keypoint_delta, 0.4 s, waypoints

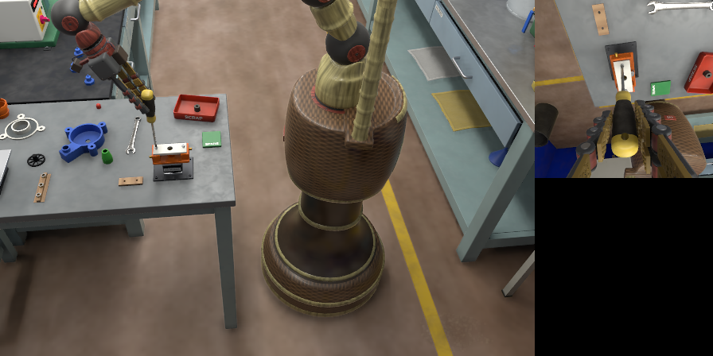R -312 856 1046, 45 89 2, -2 -1 100, 31. Base. Camera 1974, 1 74 67, 100 -2 0

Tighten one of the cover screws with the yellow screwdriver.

R536489500436520531435521468 B500500499
